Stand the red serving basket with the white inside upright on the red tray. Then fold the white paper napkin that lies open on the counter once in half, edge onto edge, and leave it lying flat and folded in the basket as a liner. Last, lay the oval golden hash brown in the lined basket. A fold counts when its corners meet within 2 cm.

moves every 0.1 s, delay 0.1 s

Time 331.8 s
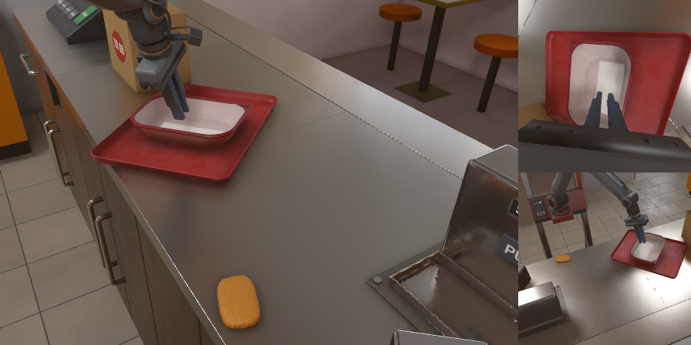C534 R460622483510596525473527408014e410514380

R503521510489499505500
R501516505492500503500
R500508501496500501500
hold
R500499500500500500500
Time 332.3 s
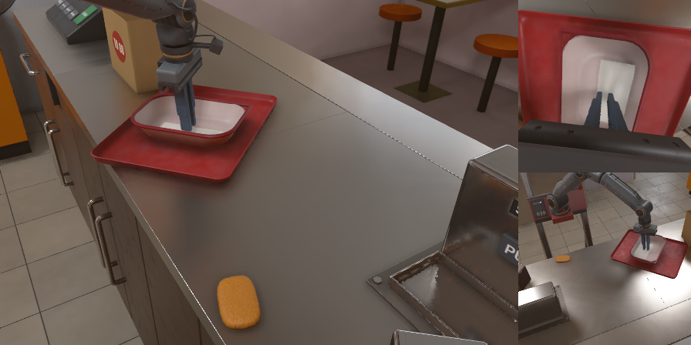C534 R461631487503599510472510405014e415525390

R500500500
hold
R500502500
R500504500
R500505500
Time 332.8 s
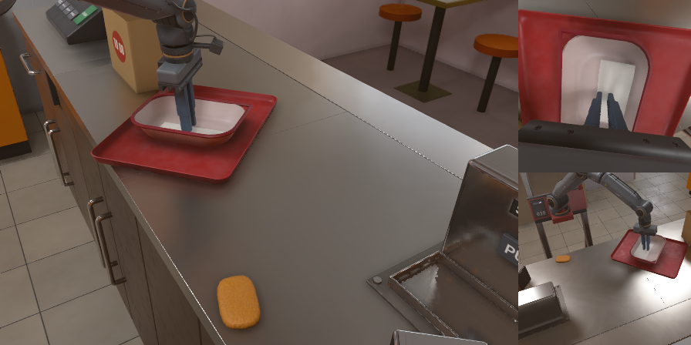C534 R461631487503599510472510405014e415525390

R500504500
R500504500
R500504500
R500500500
hold
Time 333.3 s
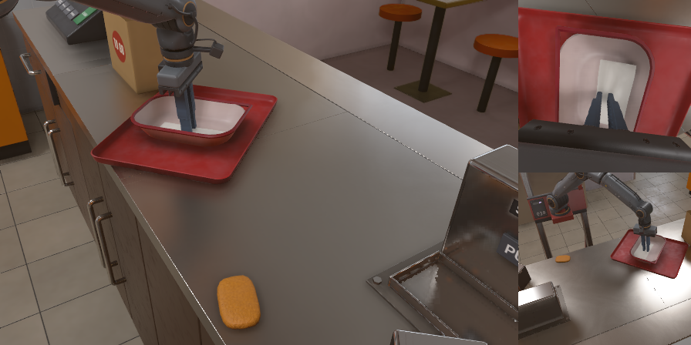C534 R461633487503599510472510405014e415525391

hold
hold
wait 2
R501500503
R502500506
R503501509
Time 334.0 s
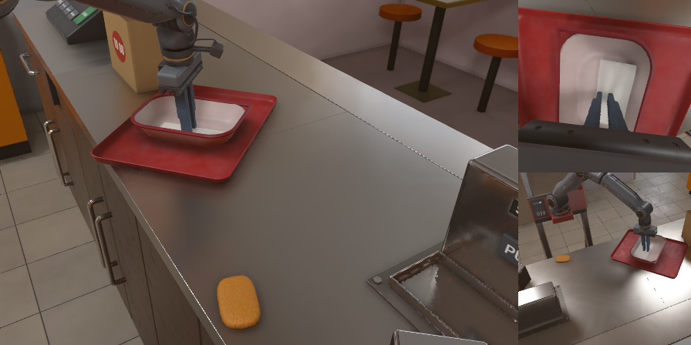C534 R461633488503599510472510405014e415526392

R503500511
R503500511
R503500508
R502496504
R500491501
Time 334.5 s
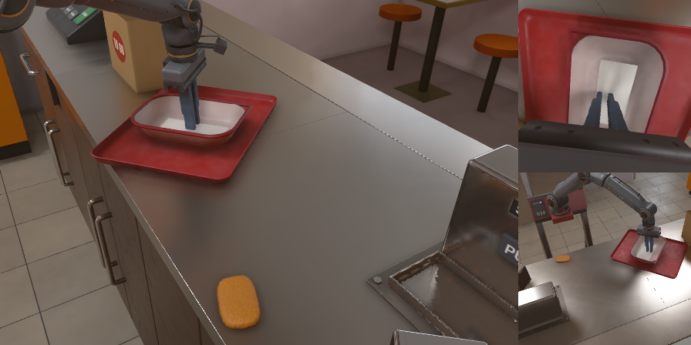C534 R463632492503599510472510405014e416530395

R500481499
R499474497
R498470493
R497472491
R498483493
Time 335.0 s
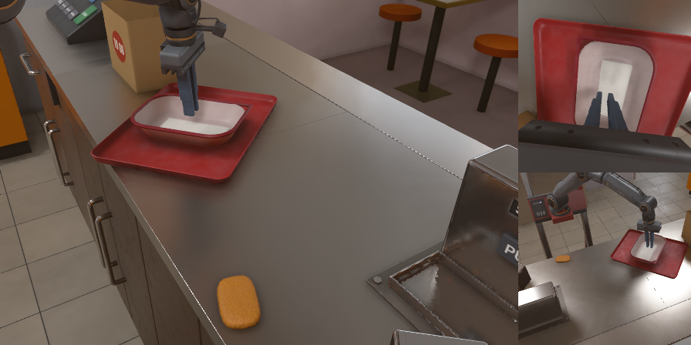C534 R462620491503599510472511405014e414525390

R500495498
hold
R500500500
R500500499500500500540
R502500493500502500540
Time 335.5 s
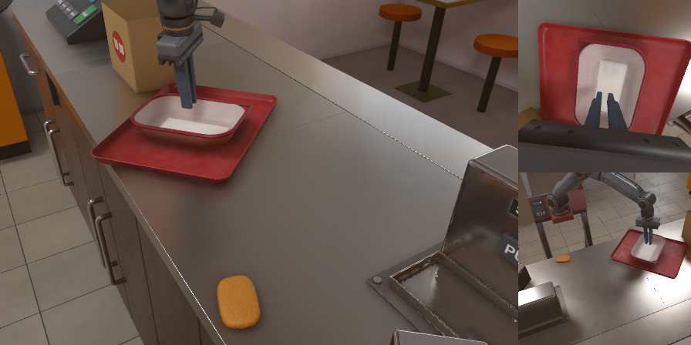C534 R462618489503599510472510405014e414524390

R504499484500504500540
R507499472499507501540
R510499462499510501540
R512499455499513501540
R512498452499513501522
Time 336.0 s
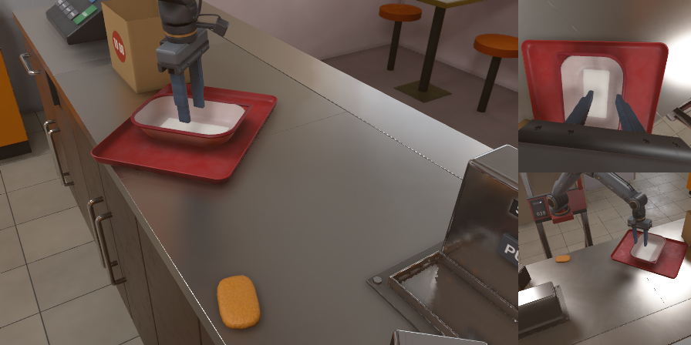C534 R466617473503600509457509410060e414515379

R513499450499513501500
R513498450498514501500
R513499451498514501500
R513499451498513501500
R513498450498513501500
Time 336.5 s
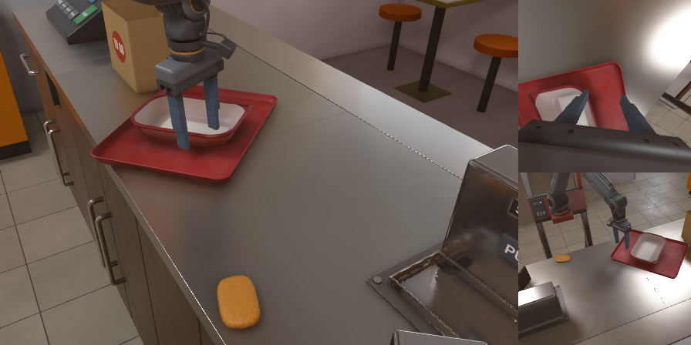C534 R473617445503600506435507424076e412505363

R513499450498513501500
R513499450499513501500
R513499451499514501500
R513498451498514501500
R513499451498513501500
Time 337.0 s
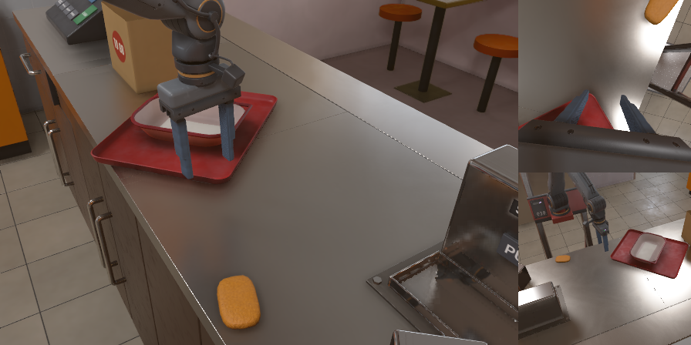C534 R480616418502600504418504443076e410499349

R513499450498513501500
R513499450498513501500
R512499450498513501500
R512499451498514501500
R513501451498514501500
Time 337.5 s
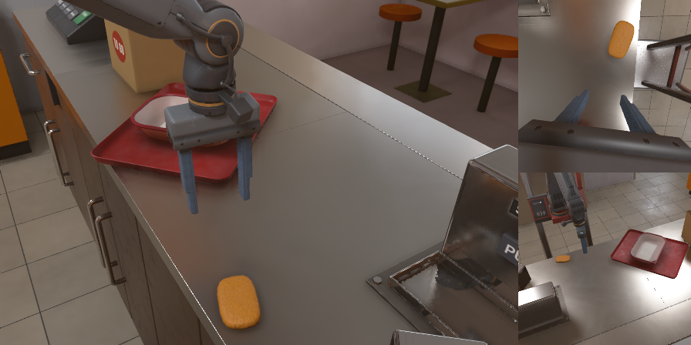C534 R487615390501600502406501466076e408496338

R513504452498513501500
R511510456499508500500
R510517462499503500500
R509521466499501500500
R508523471
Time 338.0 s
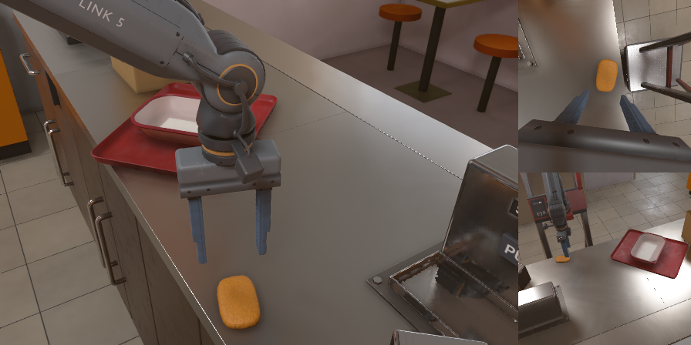C534 R493622367500600501402500479076e410496333

R506517479
R504511487
R502505493
R500502498
hold
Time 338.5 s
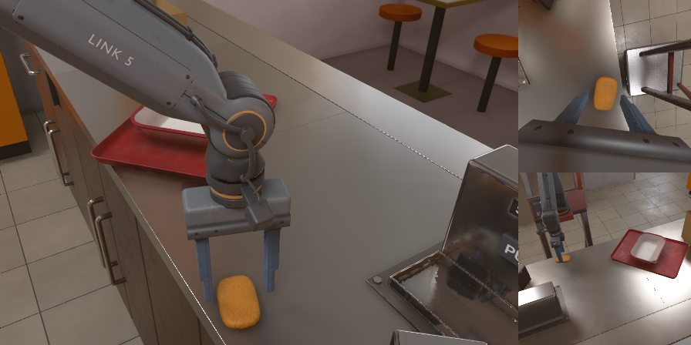C534 R494628360500600500402500479076e413496332

hold
R500508500500500500497
R500515500500501500496
R500517500
R499513500
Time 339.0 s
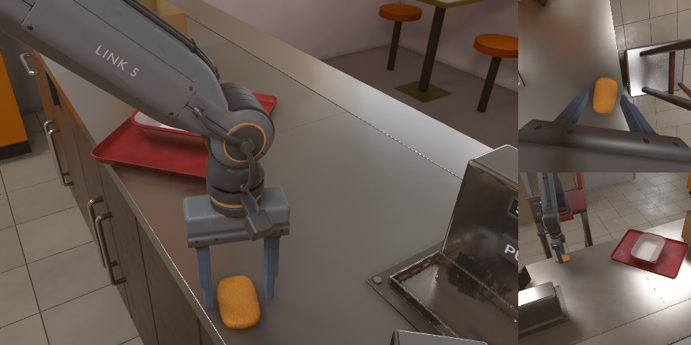C534 R494633361500600500402500480072e416497333

R499507500500500500497
hold
R500500500
R500500500500500500497
hold
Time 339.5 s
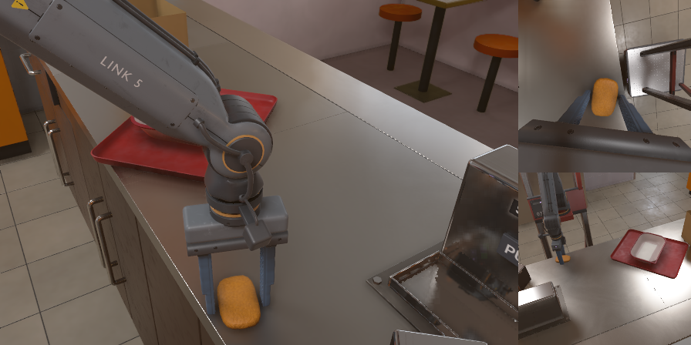C534 R494635360500600500402500480066e416498333

R500500500500500500497
hold
R500500500500500500497
hold
R500500500500500500497
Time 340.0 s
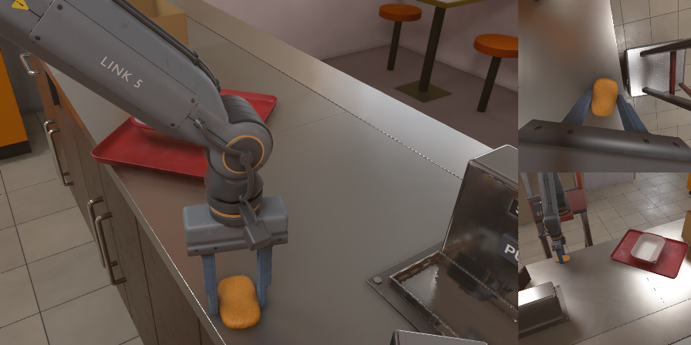C534 R494635360500600500402500480060e416498333

hold
hold
R500500500500500500497
hold
hold
R500496500
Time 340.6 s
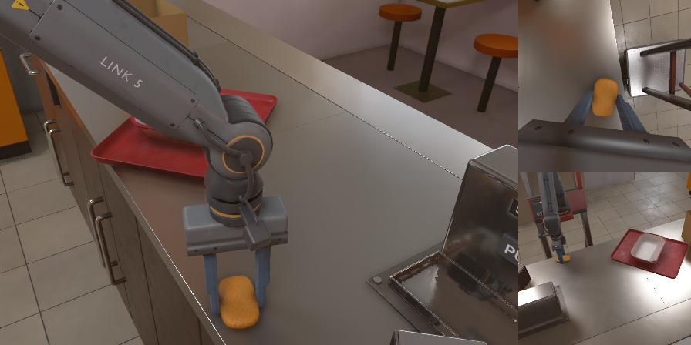C534 R494635360500600500402500480056e416498333

R500488500
R500481500
R500476500
R500476500
R500482500
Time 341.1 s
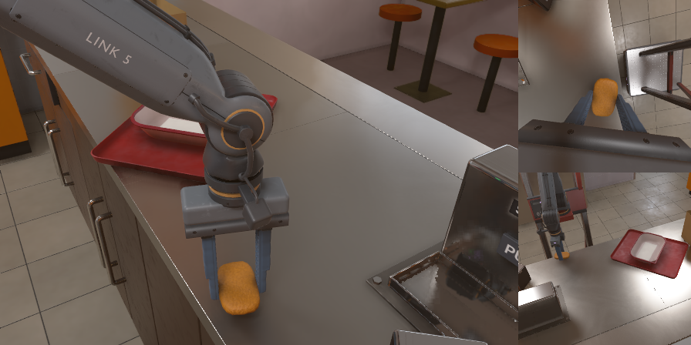C534 R494625360500600500402500480056e411496331

R500490500
hold
hold
R500500500
hold
R499498505500499500500
